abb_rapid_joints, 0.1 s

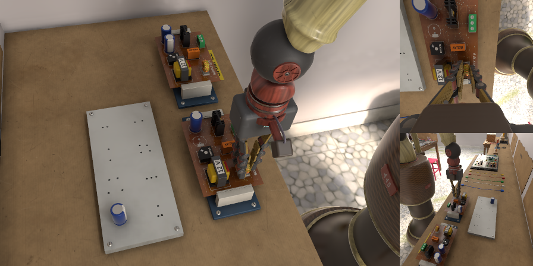R joints 3 14 43 101 -1 21 76, 490 -23 69, 0 -1 -100, -98 -21 0, 13. Torso joints 262. Camera 638 355 676, -8 -59 -80, -100 5 7
MoveAbsJ [2.7,13.6,43.5,101.1,-1.2,21.2,76.1], vmax, fine, tool0;
g_MoveTo 13.4;
Set_torso [261.6];

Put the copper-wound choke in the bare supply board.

MoveAbsJ [2.7,13.6,43.5,101.2,-0.8,21.1,75.7], vmax, fine, tool0;
g_MoveTo 28.4;
